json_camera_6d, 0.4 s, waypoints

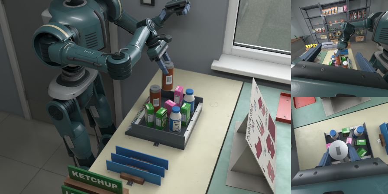R 98 -126 1639, 47 80 36, -38 56 -74, 48. L 126 -380 1723, -31 62 -72, -87 11 47, 110. Base. Camera 1152, -1 -80 -59
{"right": {"position": [0.098, -0.126, 1.639], "rotation": [0.797, -0.212, -0.565, -0.378, 0.556, -0.741], "gripper": 0.048}, "left": {"position": [0.126, -0.380, 1.723], "rotation": [-0.376, -0.776, -0.507, -0.873, 0.112, 0.475], "gripper": 0.110}, "base": [0.000, 0.000, 0.000]}

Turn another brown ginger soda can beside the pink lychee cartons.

{"right": {"position": [0.098, -0.065, 1.687], "rotation": [0.800, -0.218, -0.560, -0.368, 0.558, -0.744], "gripper": 0.045}, "left": {"position": [0.126, -0.380, 1.723], "rotation": [-0.376, -0.776, -0.507, -0.873, 0.112, 0.475], "gripper": 0.110}, "base": [0.000, 0.000, 0.000]}
